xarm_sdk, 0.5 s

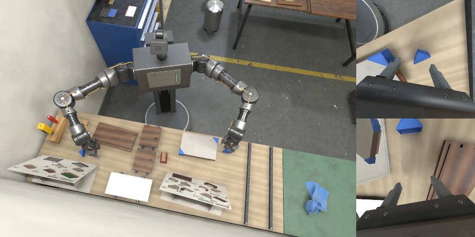R 459 -532 82, 0 0 -100, -100 5 0, 76. L 573 377 88, 0 -1 -100, 82 57 0, 76. Base. Camera 913 -45 1518, -39 7 -92, 15 99 1
right.set_servo_cartesian([458.8, -532.1, 82.3, -179.8, 0.2, -92.6])
right.set_gripper_position(586)
left.set_servo_cartesian([572.7, 376.9, 87.9, -179.7, 0.3, 124.8])
left.set_gripper_position(586)
base.move(0.0, 0.0, 0.0)

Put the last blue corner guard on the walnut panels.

right.set_servo_cartesian([440.4, -641.3, 70.0, -179.8, 0.0, -97.8])
left.set_servo_cartesian([583.1, 386.7, 70.1, -179.7, 0.2, 160.1])
base.move(0.1, 0.0, 0.0)
